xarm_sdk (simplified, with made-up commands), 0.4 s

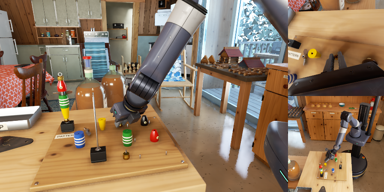R 614 -112 17, 53 -37 -77, -57 -82 0, 15. Camera 355 448 320, 27 -91 -31, -96 -29 0
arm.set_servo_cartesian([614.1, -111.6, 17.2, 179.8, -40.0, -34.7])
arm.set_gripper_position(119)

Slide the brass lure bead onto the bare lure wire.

arm.set_servo_cartesian([614.1, -101.6, 65.3, 179.7, -40.0, -34.1])
arm.set_gripper_position(3)
